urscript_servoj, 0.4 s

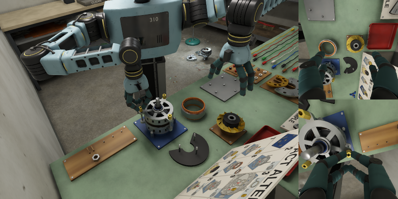R joints 87 35 -84 120 -91 95 -18, 366 -69 124, 0 0 -100, 24 -97 0, 6, tips 19 -10 129, 19 12 130, -19 5 128, -19 -4 128. L joints 128 59 -114 113 -69 91 80, 422 241 221, 0 0 -100, 87 49 0, 110, tips 19 63 131, 19 -63 131, -19 -63 131, -19 63 132. Torso joints 695. Base. Camera 917 -51 611, -76 3 -65, 11 99 -9
servoj([1.5108, 0.6073, -1.4733, 2.0985, -1.5822, 1.6511, -0.3206]) # right
rq_move(242) # right
set_thumb([0.019, -0.010, 0.129]) # right
set_index([0.019, 0.012, 0.130]) # right
set_middle([-0.019, 0.005, 0.128]) # right
set_ring([-0.019, -0.004, 0.128]) # right
servoj([2.2340, 1.0289, -1.9868, 1.9773, -1.2098, 1.5945, 1.3977]) # left
rq_move(4) # left
set_thumb([0.019, 0.063, 0.131]) # left
set_index([0.019, -0.063, 0.131]) # left
set_middle([-0.019, -0.063, 0.131]) # left
set_ring([-0.019, 0.063, 0.132]) # left
set_torso([0.695])
set_base([0.000, 0.000, 0.0000])

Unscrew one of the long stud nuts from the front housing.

servoj([1.5252, 0.6448, -1.4818, 2.0680, -1.5746, 1.6469, -1.5199]) # right
rq_move(255) # right
set_thumb([0.019, 0.022, 0.107]) # right
set_index([0.019, -0.034, 0.087]) # right
set_middle([-0.019, -0.034, 0.090]) # right
set_ring([-0.019, 0.035, 0.089]) # right
servoj([2.2334, 1.0279, -1.9869, 1.9743, -1.2094, 1.5951, 1.3958]) # left
set_thumb([0.019, 0.064, 0.131]) # left
set_index([0.019, -0.064, 0.131]) # left
set_middle([-0.019, -0.064, 0.131]) # left
set_base([0.000, 0.000, 0.0002])
